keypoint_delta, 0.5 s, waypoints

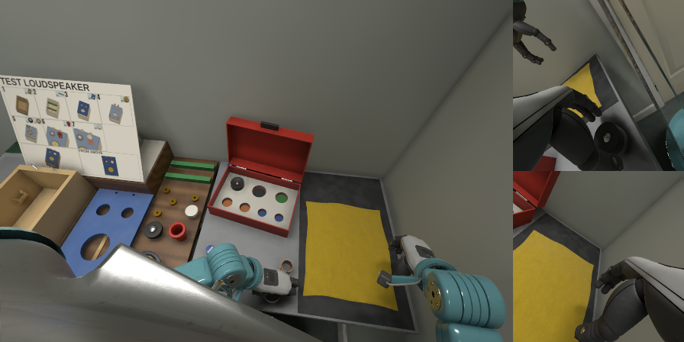R 324 566 155, 0 100 0, 44 0 90, 65, tips 15 7 124, 21 87 126, 4 87 125. L 44 673 115, 0 100 0, -100 0 -4, 69, tips 15 -5 124, 21 -88 125, 4 -89 125. Base. Head 24 53. Camera 719, 0 79 61, 100 0 0

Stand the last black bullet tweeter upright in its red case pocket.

R500500500498500496502500504t500500500i500500500 L500516501508501501493500500t500493500i500506500m500506500 B500500500 E500500
